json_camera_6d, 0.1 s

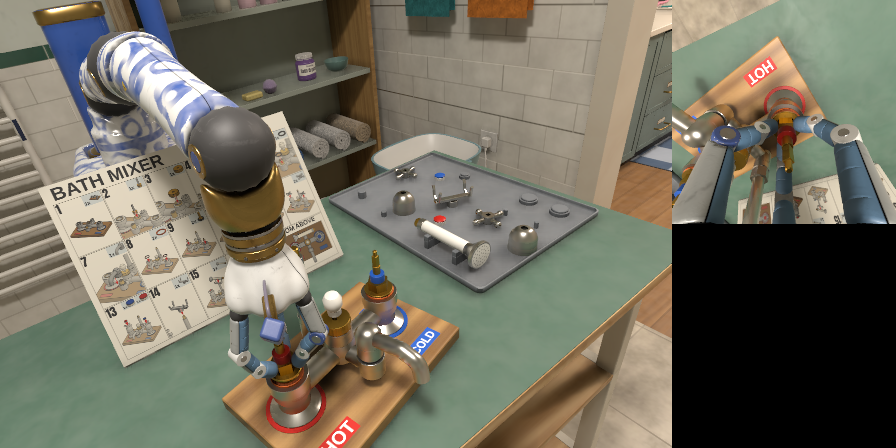R -60 152 503, 12 87 48, -95 -4 31, 21, tips 0 -16 146, 19 10 146, -15 9 146. Base. Camera 498, -13 -84 -52
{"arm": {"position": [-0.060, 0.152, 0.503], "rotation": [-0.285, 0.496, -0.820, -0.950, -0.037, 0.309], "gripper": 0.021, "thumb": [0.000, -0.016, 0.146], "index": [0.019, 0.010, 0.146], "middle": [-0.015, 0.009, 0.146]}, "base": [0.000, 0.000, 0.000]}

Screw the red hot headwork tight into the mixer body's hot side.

{"arm": {"position": [-0.060, 0.153, 0.501], "rotation": [-0.597, 0.452, -0.663, -0.794, -0.212, 0.570], "gripper": 0.006, "thumb": [0.000, -0.010, 0.144], "index": [0.011, 0.006, 0.142], "middle": [-0.009, 0.005, 0.143]}, "base": [0.000, 0.000, 0.000]}
